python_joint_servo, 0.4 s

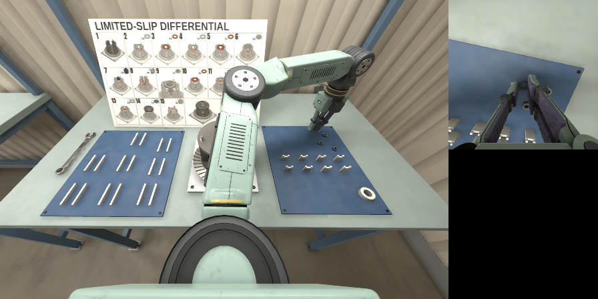R joints 1 109 95 72 70 91 -83, 707 -375 44, 0 0 -100, 19 -98 0, 16. Torso joints 590. Base. Head 0 50. Camera 233 0 459, 64 0 -77, 0 -100 0
arm.servo_j([0.019, 1.908, 1.657, 1.253, 1.222, 1.594, -1.457])
arm.gripper.move(0.016)
torso.move(0.590)
base.move(0.000, 0.000, 0.000)
head.move(0.001, 0.873)

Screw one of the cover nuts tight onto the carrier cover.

arm.servo_j([-0.042, 1.934, 1.636, 1.327, 1.201, 1.594, -1.518])
arm.gripper.move(0.010)
